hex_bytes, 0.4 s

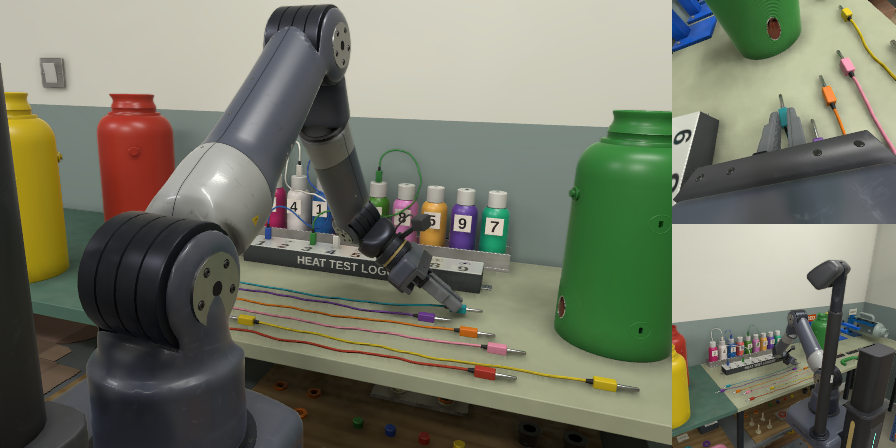R 215 348 832, 78 59 -22, -27 1 -96, 12. Base. Camera 375, 1 25 97, 100 -2 0

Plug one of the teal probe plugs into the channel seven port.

97973D63F872639BF9FFF800800800
